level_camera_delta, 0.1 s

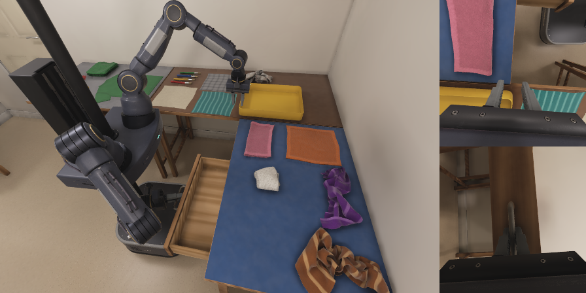R -229 871 513, 98 6 20, 6 -100 0, 10. L 64 622 907, 0 100 0, -98 -1 22, 33. Base. Camera 1589, -3 72 69, 100 5 0

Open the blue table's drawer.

R488501503499500500491 L500500500500500500500 B500500500
